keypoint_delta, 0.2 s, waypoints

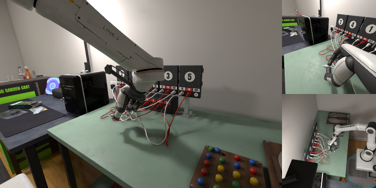R -126 254 547, -50 86 3, 0 -3 100, 0, tips 24 52 154, 26 78 157, 9 64 90, -14 61 80, -31 59 73. Base. Camera 1097, -2 28 96, 100 6 0

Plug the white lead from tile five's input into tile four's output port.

R493469492511507530520504538t501505498i501496498m500500501r500500501l501500500 B500500500
